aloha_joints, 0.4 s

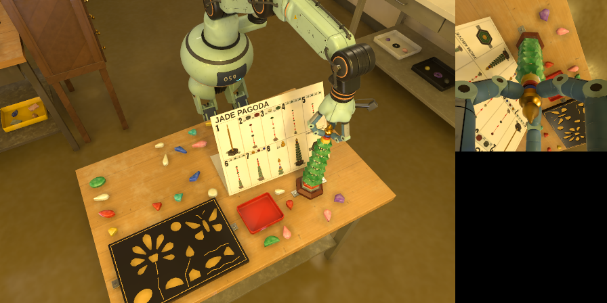R joints 0 49 38 0 84 59, 659 3 299, 1 0 -100, 52 -85 1, 20, tips 0 -18 131, 16 6 132, -14 13 132. Torso joints 270. Base. Camera 1085 -526 1029, -55 26 -79, 45 89 -2
[-0.006, 0.857, 0.667, -0.004, 1.464, 1.030, 0.14, 0.000, -0.018, 0.131, 0.016, 0.006, 0.132, -0.014, 0.013, 0.132, 0.270, 0.000, 0.000, 0.000]

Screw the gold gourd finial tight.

[-0.006, 0.853, 0.673, -0.006, 1.464, 1.157, 0.04, 0.000, -0.012, 0.128, 0.001, 0.008, 0.124, -0.007, -0.002, 0.123, 0.270, 0.000, 0.000, 0.000]
